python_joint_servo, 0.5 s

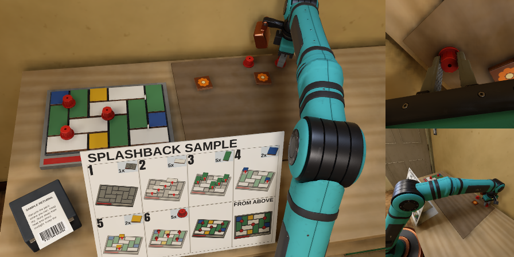R joints 26 30 72 -1 72 -82, 877 -402 30, 8 -5 -100, -83 55 -10, 25. Base. Camera 111 231 884, 54 -24 -81, -32 -95 6
arm.servo_j([0.455, 0.528, 1.257, -0.013, 1.252, -1.434])
arm.gripper.move(0.025)
base.move(0.000, 0.000, 0.000)

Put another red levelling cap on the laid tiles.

arm.servo_j([0.455, 0.520, 1.191, -0.012, 1.326, -1.435])
arm.gripper.move(0.016)
